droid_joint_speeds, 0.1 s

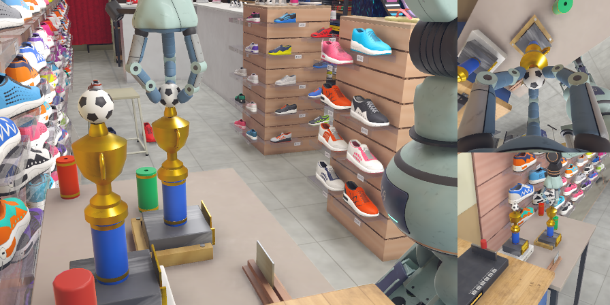R joints -22 18 89 -4 65 169, 463 188 254, -1 0 -100, -82 -58 1, 29, tips 0 -22 145, 20 12 145, -19 11 146. Torso joints 257. Base. Camera 362 886 409, 2 -94 -34, -100 -2 0

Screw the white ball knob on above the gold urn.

[-0.01, 0.00, 0.00, 0.00, 0.00, -0.11, 0.90, 0.000, -0.106, 0.072, 0.123, 0.070, 0.109, -0.126, 0.079, 0.120, 0.000, 0.000, 0.000, 0.00]
